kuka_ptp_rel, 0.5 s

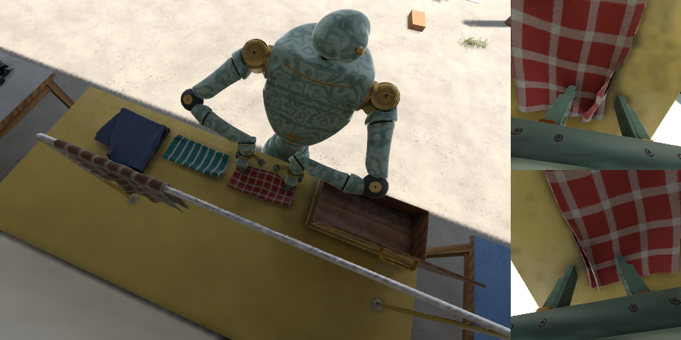R joints 60 45 -93 124 78 -96 21, 325 -166 20, 6 1 -100, 100 2 6, 59. L joints 71 24 -106 116 82 -95 39, 320 67 18, 7 1 -100, -100 -1 -7, 59. Torso joints 354. Base. Camera 771 2 1073, -39 -10 -92, -38 92 6

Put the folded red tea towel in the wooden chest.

R: PTP_REL {A1 -0.94, A2 -0.04, A3 0.03, A4 -0.68, A5 -1.93, A6 1.29, A7 -0.76}
R: GRIP(54.3)
L: PTP_REL {A1 -0.58, A2 -0.03, A3 -0.10, A4 -0.61, A5 -1.05, A6 0.61, A7 -0.55}
L: GRIP(53.5)
